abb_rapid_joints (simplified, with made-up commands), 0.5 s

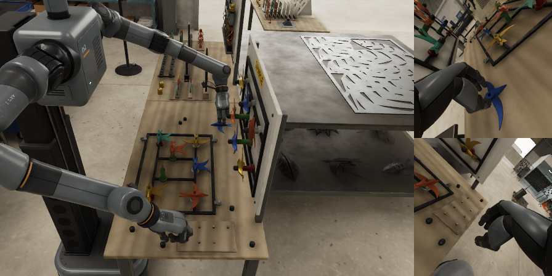R joints -31 90 -16 115 32 -13 47, 421 -442 131, 2 0 -100, 99 17 2, 26, tips 16 25 124, 25 68 125, 6 68 124, -13 40 66. L joints 46 43 -55 42 119 -64 -106, 600 311 39, 12 -7 -99, -5 100 -7, 28, tips 17 -24 124, 25 -69 125, 6 -70 125, -13 -40 66. Torso joints 774. Base. Camera 485 -966 913, 3 79 -62, 100 -1 4
T_ROB_R: MoveAbsJ [-30.8,90.2,-16.5,114.7,32.1,-13.3,47.2], v10, fine, tool0;
T_ROB_R: g_MoveTo 26.3;
T_ROB_R: Set_thumb [16.4,25.1,123.5];
T_ROB_R: Set_index [25.4,67.9,124.7];
T_ROB_R: Set_middle [5.6,68.0,124.4];
T_ROB_R: Set_ring [-13.1,40.1,66.2];
T_ROB_L: MoveAbsJ [46.2,43.2,-55.1,41.5,119.4,-64.1,-106.3], v10, fine, tool0;
T_ROB_L: g_MoveTo 28.3;
T_ROB_L: Set_thumb [16.7,-24.3,123.5];
T_ROB_L: Set_index [25.5,-68.7,124.8];
T_ROB_L: Set_middle [5.6,-69.6,125.0];
T_ROB_L: Set_ring [-13.1,-40.5,66.4];
Set_torso [773.8];
Set_base [0.0,0.0,0.0];

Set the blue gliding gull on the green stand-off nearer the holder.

T_ROB_R: MoveAbsJ [-30.9,90.2,-16.4,114.7,32.1,-13.3,47.2], v10, fine, tool0;
T_ROB_R: g_MoveTo 26.6;
T_ROB_R: Set_thumb [16.3,25.3,123.5];
T_ROB_R: Set_index [25.8,67.4,124.7];
T_ROB_R: Set_ring [-13.3,39.9,66.0];
T_ROB_L: MoveAbsJ [46.9,38.8,-54.1,34.0,118.2,-64.8,-108.8], v60, fine, tool0;
T_ROB_L: g_MoveTo 21.8;
T_ROB_L: Set_thumb [16.7,-28.3,123.5];
T_ROB_L: Set_index [25.0,-64.7,124.8];
T_ROB_L: Set_middle [5.6,-64.6,125.0];
T_ROB_L: Set_ring [-13.3,-40.3,65.8];
